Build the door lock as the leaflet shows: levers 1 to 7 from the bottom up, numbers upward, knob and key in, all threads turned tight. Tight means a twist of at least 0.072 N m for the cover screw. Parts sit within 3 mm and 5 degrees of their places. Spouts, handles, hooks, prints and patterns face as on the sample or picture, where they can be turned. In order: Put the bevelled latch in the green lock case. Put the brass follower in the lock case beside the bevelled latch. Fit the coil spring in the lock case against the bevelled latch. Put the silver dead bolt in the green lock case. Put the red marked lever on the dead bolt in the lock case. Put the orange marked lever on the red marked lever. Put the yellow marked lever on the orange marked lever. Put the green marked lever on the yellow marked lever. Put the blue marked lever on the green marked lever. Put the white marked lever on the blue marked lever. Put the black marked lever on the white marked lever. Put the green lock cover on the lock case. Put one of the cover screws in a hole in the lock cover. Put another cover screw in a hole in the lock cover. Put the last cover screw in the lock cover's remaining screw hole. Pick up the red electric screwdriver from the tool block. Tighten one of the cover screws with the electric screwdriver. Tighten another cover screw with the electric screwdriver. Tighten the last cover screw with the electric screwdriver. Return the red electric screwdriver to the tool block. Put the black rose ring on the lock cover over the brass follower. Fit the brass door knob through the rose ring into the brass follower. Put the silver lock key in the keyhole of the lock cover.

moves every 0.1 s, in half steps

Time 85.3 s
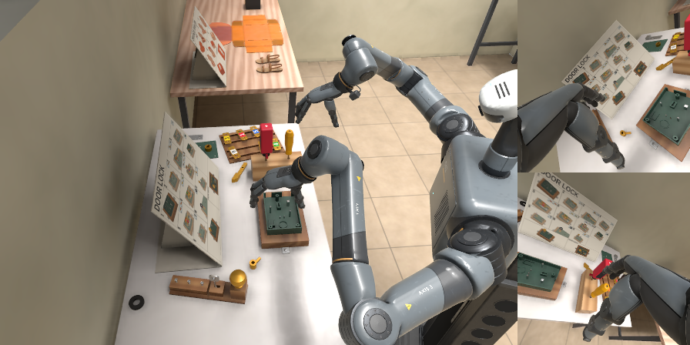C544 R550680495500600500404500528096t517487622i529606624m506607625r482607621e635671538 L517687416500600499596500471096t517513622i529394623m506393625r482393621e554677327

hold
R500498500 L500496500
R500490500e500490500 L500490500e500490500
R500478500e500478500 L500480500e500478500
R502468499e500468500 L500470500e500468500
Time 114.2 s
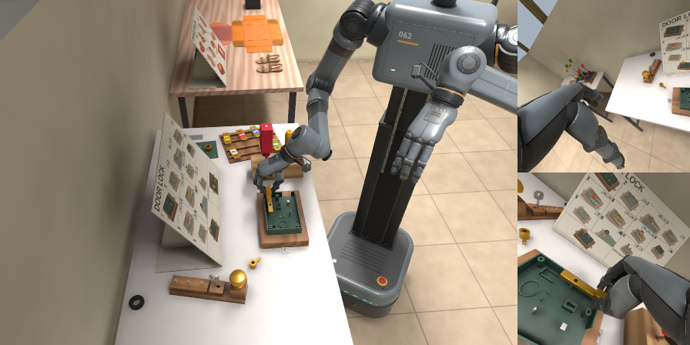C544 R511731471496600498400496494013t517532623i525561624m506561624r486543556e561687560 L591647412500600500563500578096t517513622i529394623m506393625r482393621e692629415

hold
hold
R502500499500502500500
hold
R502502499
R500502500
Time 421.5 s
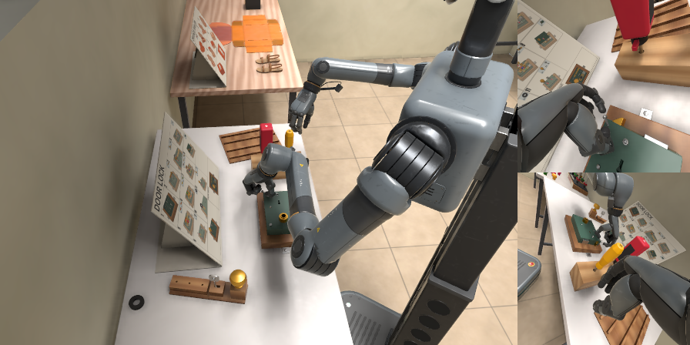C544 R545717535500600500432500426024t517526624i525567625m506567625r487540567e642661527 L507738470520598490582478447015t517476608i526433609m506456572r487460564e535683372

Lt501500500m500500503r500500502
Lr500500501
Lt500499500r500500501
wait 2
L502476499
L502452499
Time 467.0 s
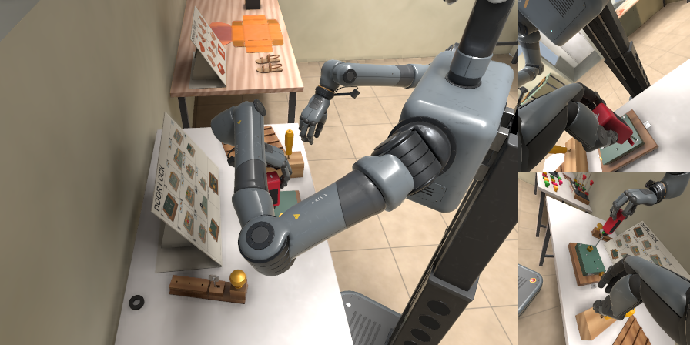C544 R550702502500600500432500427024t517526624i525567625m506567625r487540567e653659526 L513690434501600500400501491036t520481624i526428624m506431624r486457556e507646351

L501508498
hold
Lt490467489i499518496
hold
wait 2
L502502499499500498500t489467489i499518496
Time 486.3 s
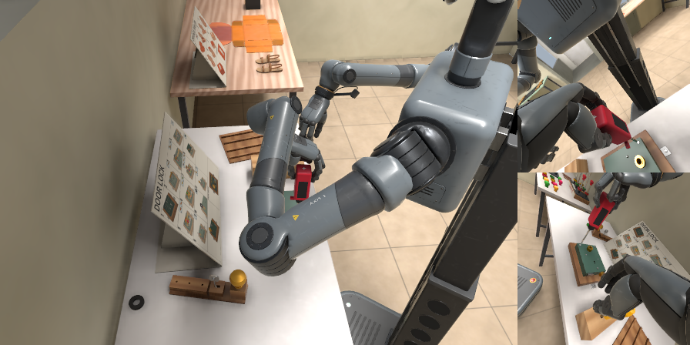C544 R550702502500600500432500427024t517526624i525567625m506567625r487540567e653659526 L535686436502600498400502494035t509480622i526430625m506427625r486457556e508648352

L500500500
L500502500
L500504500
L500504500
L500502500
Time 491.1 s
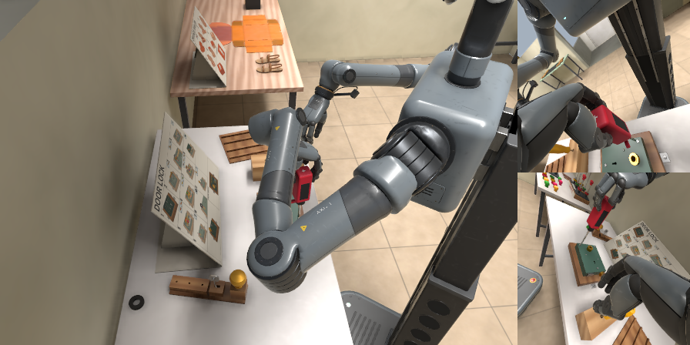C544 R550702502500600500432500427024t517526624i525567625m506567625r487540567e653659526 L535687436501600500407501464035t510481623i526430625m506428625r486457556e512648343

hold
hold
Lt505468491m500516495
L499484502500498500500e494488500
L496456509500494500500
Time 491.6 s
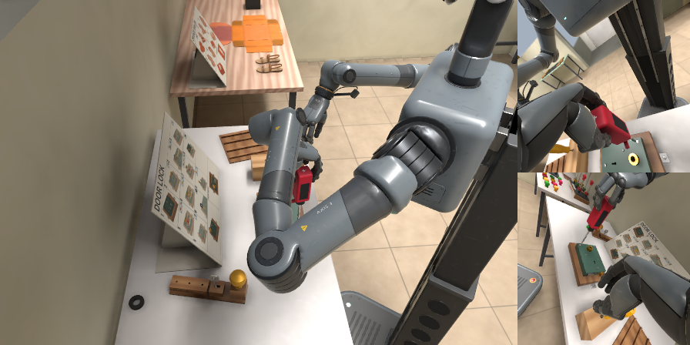C544 R550702502500600500432500427024t517526624i525567625m506567625r487540567e653659526 L535686436501600500407501463035t507480622i526430625m506427625r486457556e511647343

L490448536500480500500
L478464575499460498500
L466482604499444498500
L462492613500438500500
L462496618502436499500
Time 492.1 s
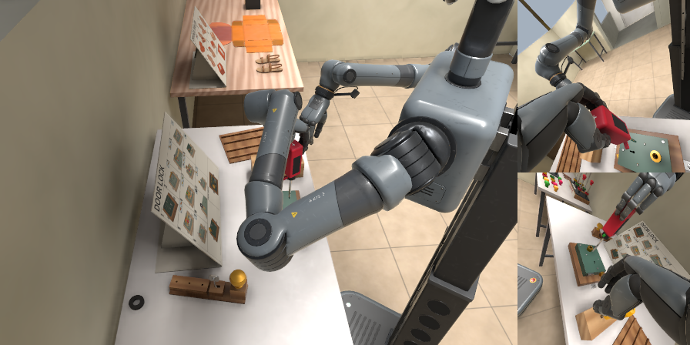C544 R550702502500600501432500427024t517526624i525567625m506567625r487540567e653659526 L528678457502600499428501431035t507480622i526430625m506427625r486457556e506648356

L463498617502436499500
L463496615502436501500
L463496615502436501500
L463496615502436501500t506468491i499515496
L463498615502436501500
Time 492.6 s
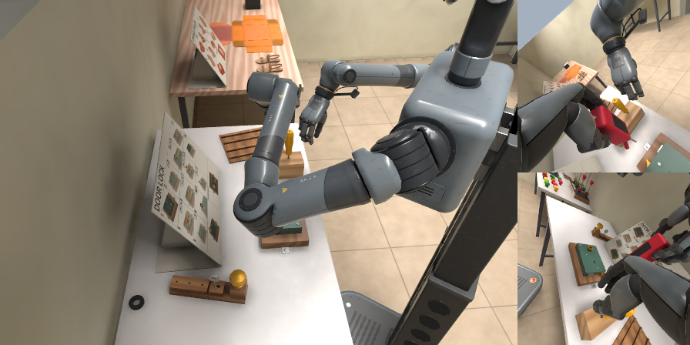C544 R550702502500600501432500427024t517526624i525567625m506567625r487540567e653659526 L518678489502600500480501402035t506480622i526430625m506427625r486457556e504651379

L465502608502440501500
L471510594503448503500
L482520566503462503500
L491528528
L497524505502496501500
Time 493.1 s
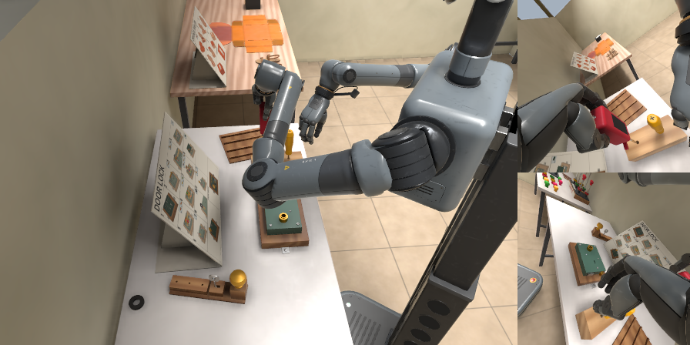C544 R550702503500600500432500427024t517526624i525567625m506567625r487540567e653659526 L511683510501600502520501402035t505480622i526430625m506427625r486457556e508653397

L499512496
hold
hold
hold
hold
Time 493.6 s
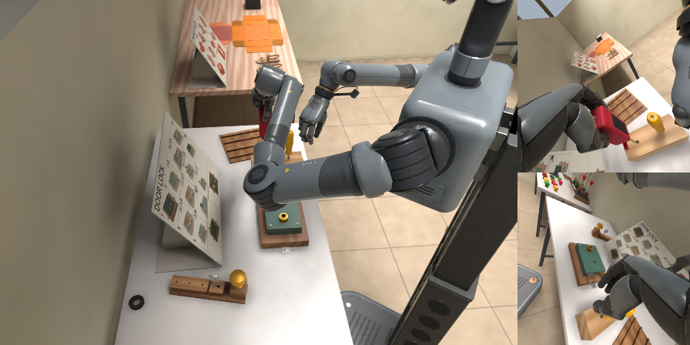C544 R550702502500600500432500427024t517526624i525567625m506567625r487540567e653659526 L511684510501600502520502402035t505480622i526430625m506427625r486457556e509654396

hold
L502494499
hold
hold
hold
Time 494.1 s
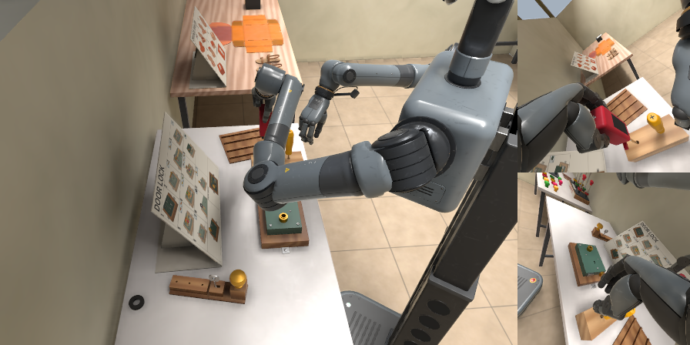C544 R550702502500600500432500427024t517526624i525567625m506567625r487540567e653659526 L511684510501600502520502402035t505480622i526430625m506427625r486457556e509653397

L504502501502490501500
L508506500503480503500
L508508498503486503500
L502506499
L499506498
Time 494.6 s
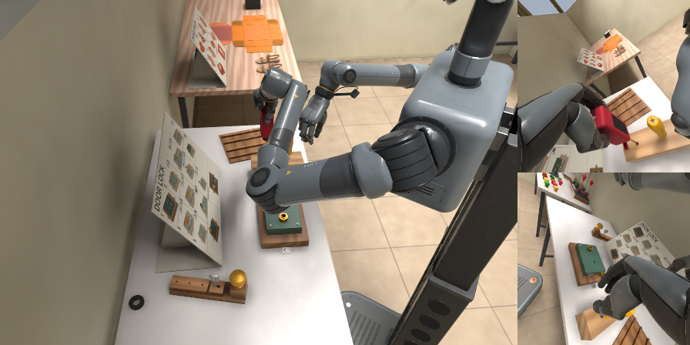C544 R550702502500600500432500427024t517526624i525567625m506567625r487540567e653659526 L512686510499600505529505404035t505480622i526430625m506427625r486457556e510656396

L499506498
L500508500
L502512499
L502516499
L500520500
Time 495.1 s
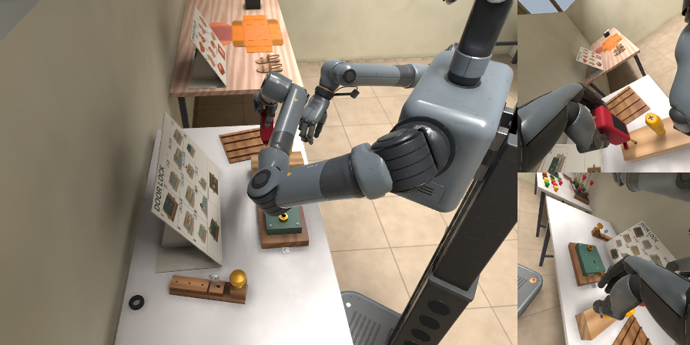C544 R550702502500600500432500427024t517526624i525567625m506567625r487540567e653659526 L512690510499600504529505404035t505480622i526430625m506427625r486457556e511657396

L500528500
L499534498
L499538498
L500538500
L502532499
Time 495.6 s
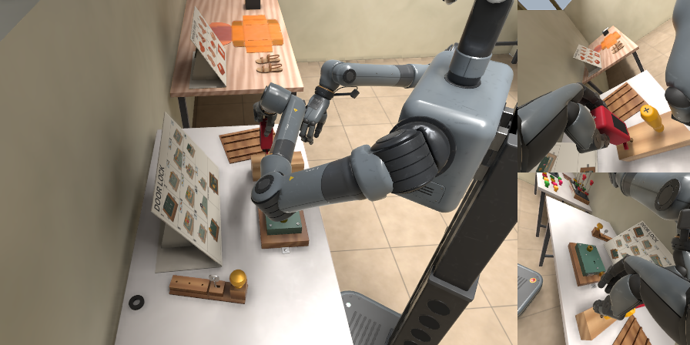C544 R550702502500600500432500427024t517526624i525567625m506567625r487540567e653659526 L512699510499600505529505404035t505480622i526430625m506427625r486457556e513661395

L501522498
L502510499
hold
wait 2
L499498498t504484497i500507498m500509497
Lt499500500i500501500m500501500
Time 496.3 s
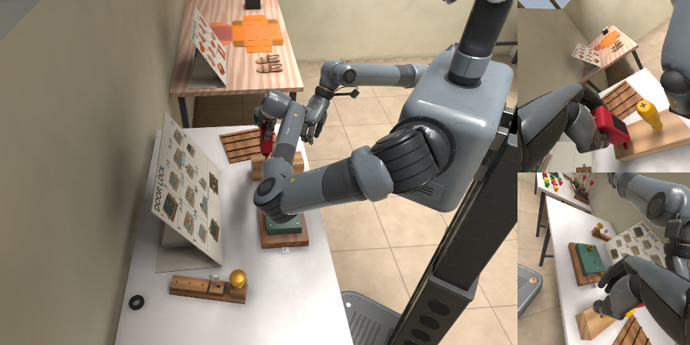C544 R550702502500600500432500427024t517526624i525567625m506567625r487540567e653659526 L512703510499600505529505404036t505480622i526430625m506426625r486457556e514662395

Lt500501500i500499500m500499500
Lt500501500i500498500m500498500
L502498499t501501500i500497500m500498500
Lt500502500i500497500m500498500
Lt505507500i501492500m500493499r500501504
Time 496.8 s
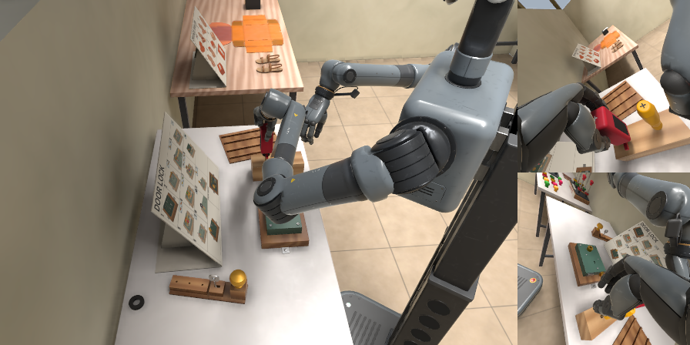C544 R550702502500600500432500427024t517526624i525567625m506567625r487540567e653659526 L512703510499600505529505404042t505484622i526426625m506423626r486457556e514662395

Lt508508501i501490500m500491499r500503506
Lt509505501m500494499r500503507
Lt507502501m500498500r500501506
Lr500500504
Lm500501500
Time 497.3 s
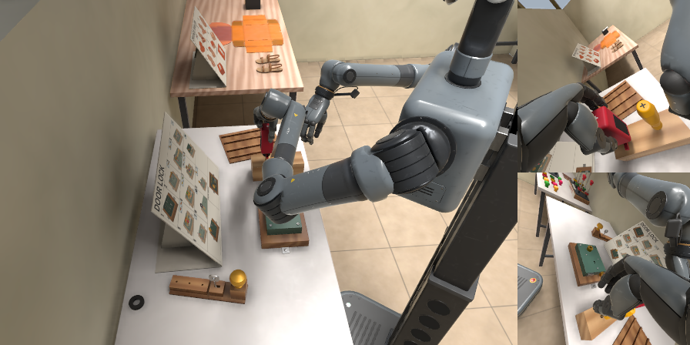C544 R550702502500600500432500427024t517526624i525567625m506567625r487540567e653659526 L512703510499600505529505404057t516490623i527417625m506417625r487460566e514662395

Lt501499501r500500501
Lt501499500r500500501
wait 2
L500472500
L500448500
L500450500
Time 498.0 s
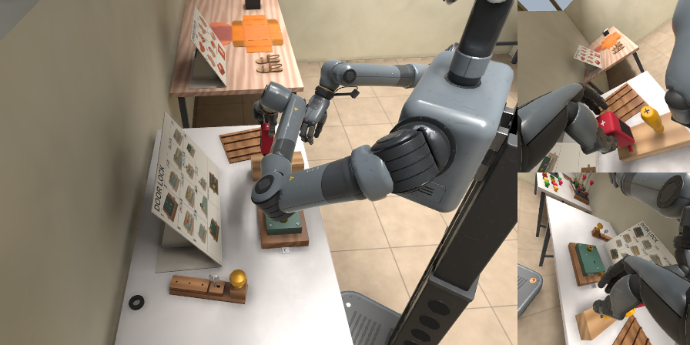C544 R550702502500600500432500427024t517526624i525567625m506567625r487540567e653659526 L512696510499600505529505404056t516489623i527417625m506417625r487460567e513660395

L500468500
L502482499
L500494500
hold
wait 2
Lt500503501i500497501m500505498
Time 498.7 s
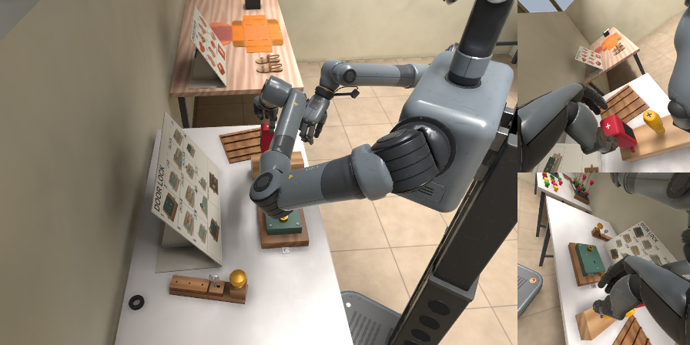C544 R550702502500600500432500427024t517526624i525567625m506567625r487540567e653659526 L512693510499600505529505404056t516489623i527417625m506417625r487460567e512659396

Lt500510501i501489501m500518489
Lt500518500i501485500m500532473
Lt501519498i502485499m500532462
Lt501514498i501488498m500520463
hold
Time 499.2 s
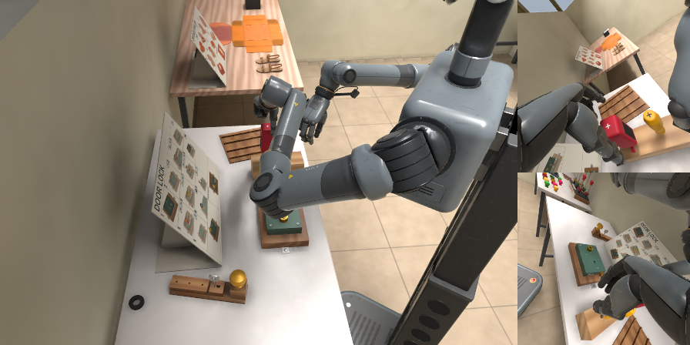C544 R550702502500600500432500427024t517526624i525567625m506567625r487540567e653659526 L512693510499600505529505404068t517511622i529396624m506456581r487460567e512659396

Lt500503499m500501491
Lm500500497
hold
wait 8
R499474496500506500500 L498470494500494500500t500488502i500505501
R495456489500516500500 L492446481498488499500t500484500i499511501
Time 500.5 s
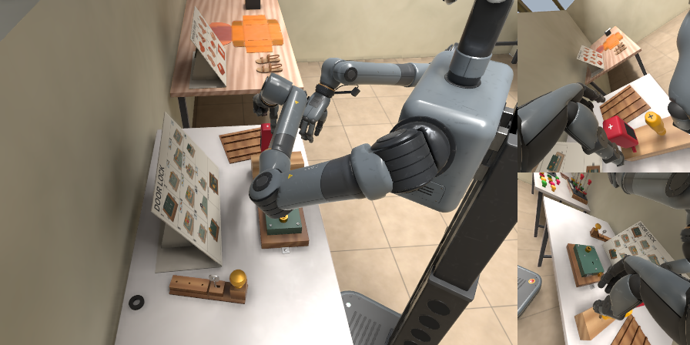C544 R550700502500600500431500428024t517526624i525567625m506567625r487540567e653658526 L512690510499600505530505405068t517510622i529397624m506456575r487460567e512659396

R484486473499544498500 L479456450495472497500t500484497i499511501
R472530456499574498500 L466482418493456498500t500488491i499509499
R467552445500584500500 L457494404495460497500t500488485i499508493
R464556442499586502500 L453496403498474499500t500496493i500510489e491504421
R465554446501582502500 L450496402498484501500t500496494i500511485e491496413
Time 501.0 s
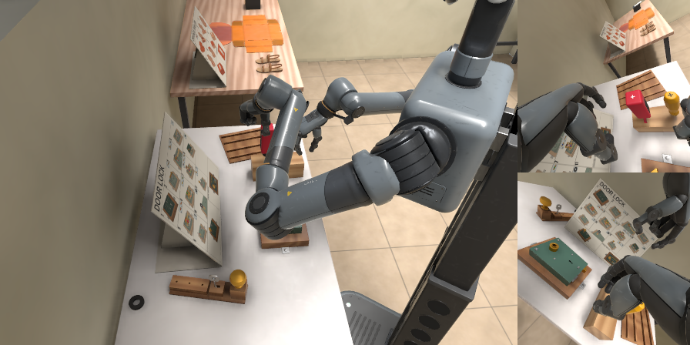C544 R542708490501600499400501491024t517526624i525567625m506567625r487540567e652672515 L501684487500600501558501418035t517488611i527417617m506456575r487460567e510660382

R468554449501580502500 L447494397498488501500t500496499i500504500m500500499e497492403
R475546457501568502500 L446492393500492500500t500499498i500499500
R482534466501550502500 L443490392500494500500t500499500i500501499
R487520477502532499500 L443490390500494500500t500493499i499510493m500500498r500500498
R495510491 L445490391500494500500t500500498i500499498m500500501r500500501
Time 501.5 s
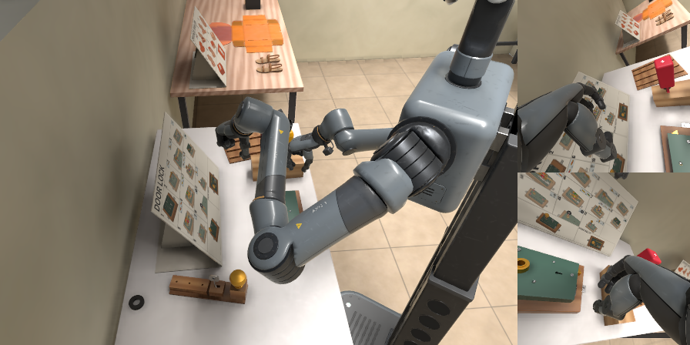C544 R537717481500600500408500539024t517526624i525567625m506567625r487540567e645687492 L486681457500600502564502423025t517483609i526425611m506456574r487460566e512656353

R500504500500502500500 L446490393498494501500t500500499i500499500m500500501r500500501
L444490394498494501500t500496499i500503499m500500499r500500499
L444488394500494500500t500502500i500500497m500500501r500500499
L443488390501494502500m500500501r500500501e540442417
L443490392501494502500m500500501r500500501
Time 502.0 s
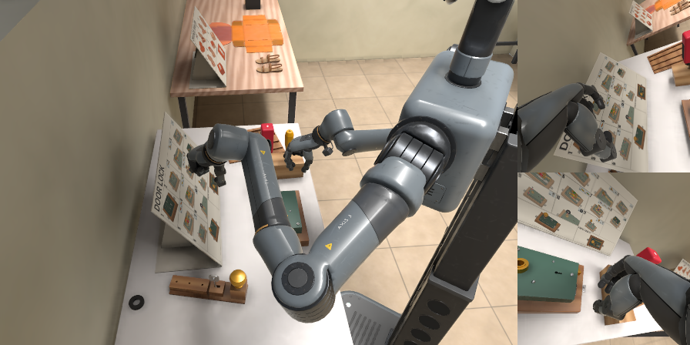C544 R537717481500600500408500539024t517526624i525567625m506567625r487540567e645687492 L470678427499600502568502427029t517484608i527423609m506456575r487460567e521643328

L443490392500494500500
R500500500 L443490392500494500500
L444492394501494502500
L442496394501492502500
L439504393498490501500
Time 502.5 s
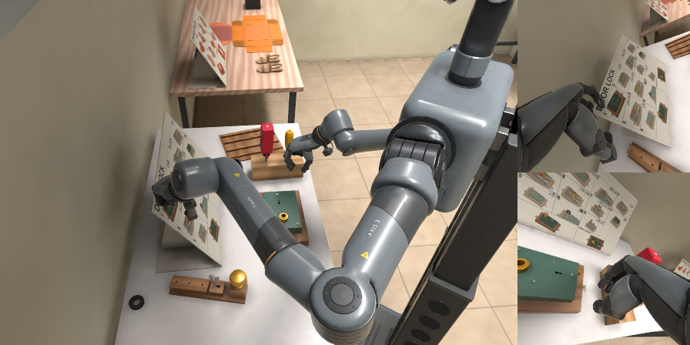C544 R537717481500600500408500538024t517526624i525567625m506567625r487540567e645687492 L454677398498600503572504431030t517485608i527422609m506456575r487460567e533634314

L435522400498486501500
L433544413500482500500
L433564428500478500500
L435584448498474499500
L441600469498470499500
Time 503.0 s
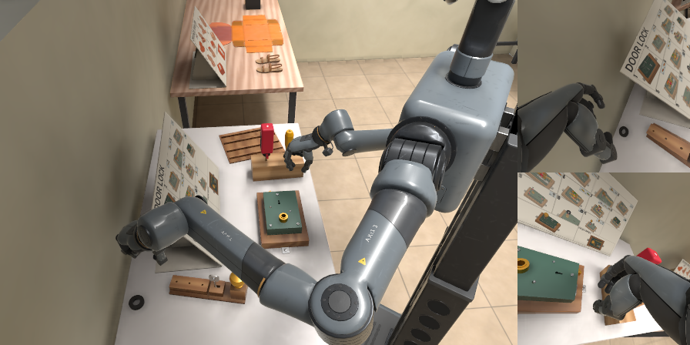C544 R537717481500600500408500538024t517526624i525567625m506567625r487540567e645687492 L436693377499600502585502447030t517485608i527422609m506456575r487460567e534639315

L449612488498470501500
L454616501498470501500
L457616510498470501500
L458616514498470501500
L459616516500470500500
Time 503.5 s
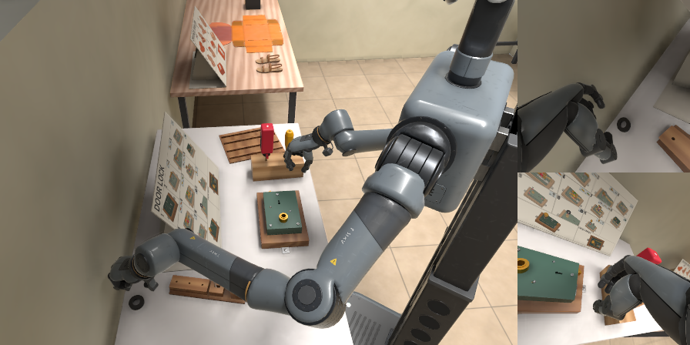C544 R537717481500600500408500538024t517526624i525567625m506567625r487540567e645687492 L424725377500600501596500473030t517485608i527422609m506456575r487460567e528658331

L463610517500474500500
L473600514498480501500
L482576511498486501500
L492552509
L498530507
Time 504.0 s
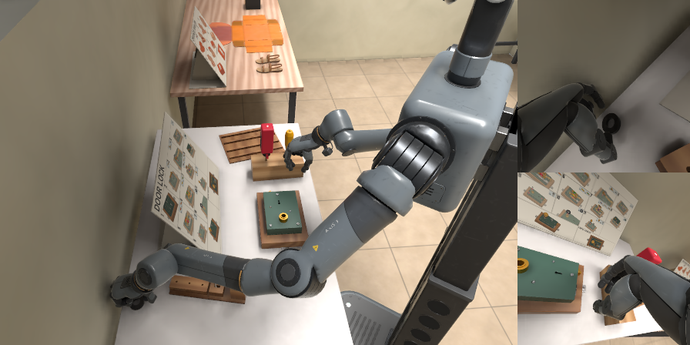C544 R537717481500600500408500539024t517526624i525567625m506567625r487540567e645687492 L418746379501600500599499486030t517485608i527422609m506456575r487460567e523668350

L501512504
hold
L500500500
hold
L498502499
L493506496
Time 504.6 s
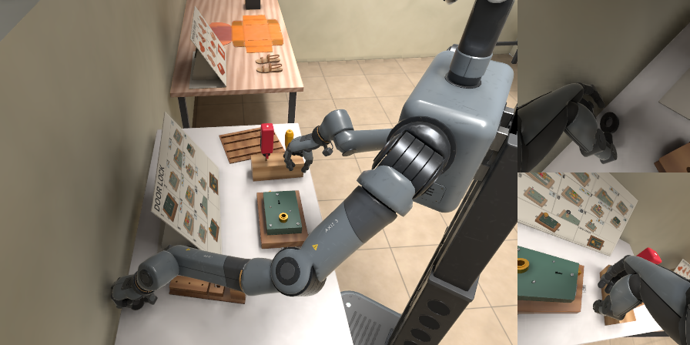C544 R537717481500600500408500538024t517526624i525567625m506567625r487540567e645687492 L418747379500600500599500486030t517485608i527422609m506456575r487460567e523668351

L492512494500498500500
L495520497
L498524499
L498526499500500500500
L498520501
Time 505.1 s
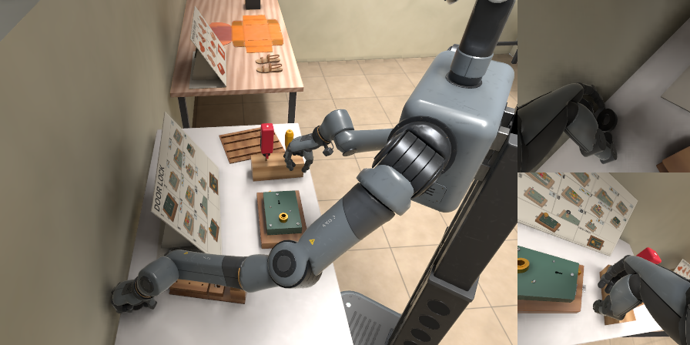C544 R537717481500600500408500538024t517526624i525567625m506567625r487540567e645687492 L417752378499600500599501486030t517485608i527423609m506456575r487460567e521669356

L498510501
Li500498499
hold
hold
Lt500495500i500504500
L498502499
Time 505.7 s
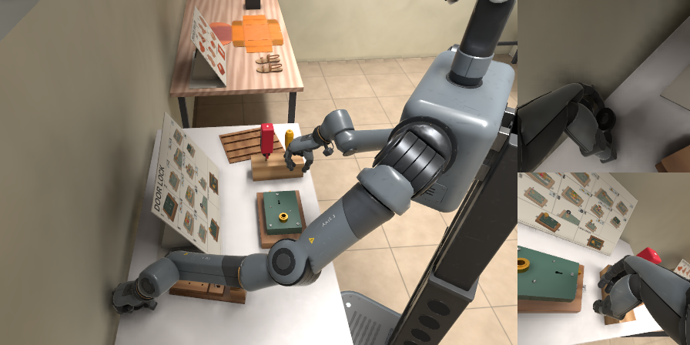C544 R537717481500600500408500538024t517526624i525567625m506567625r487540567e645687492 L417753378499600500599501486029t517485608i527423608m506456575r487460567e521669357

Li500504501
L498502501t500496500i500504501
Lt500501500i500501500
Lt500499499i500502499m500500498r500500498
Lt501498499i500503498m500500497r500500497
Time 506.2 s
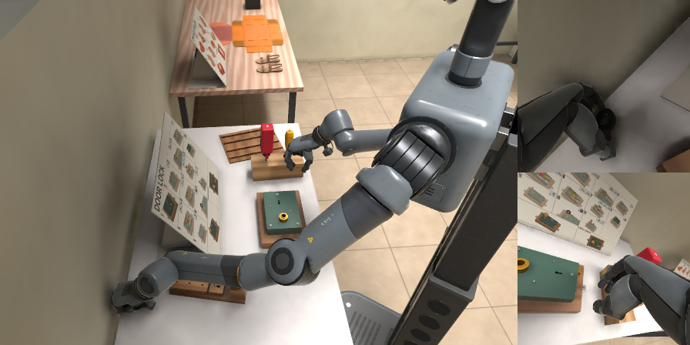C544 R537717481500600500408500539024t517526624i525567625m506567625r487540567e645687492 L417753378499600500599501486023t517482607i526428609m506456574r487460566e521669357

L500494500t501496499i500504499m500500497r500500497
L500482500m500500497r500500497
L501464498m500500497r500500497
L508450500500502500500t500497500m500500497r500500497
L530436502500508500500m500500497r500500497
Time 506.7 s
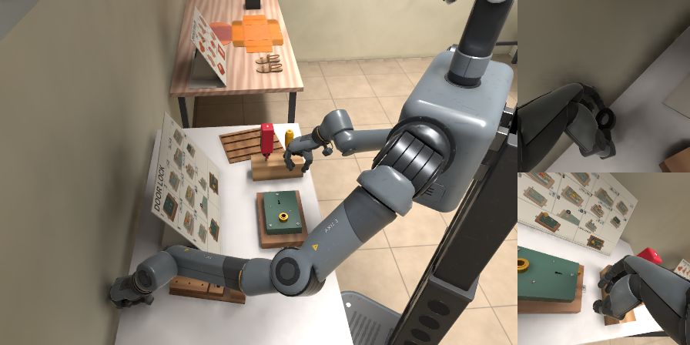C544 R537717481500600500408500539024t517526624i525567625m506567625r487540567e645687492 L418744379499600500599501485022t517480607i526428609m506456569r487460561e523668351

L557430504500516500500
L581426505500522500500i500504499m500500497r500499498
L596428509500524500500e556460398
L601432512501526498500e552450408
L603436516501528498500e550446421
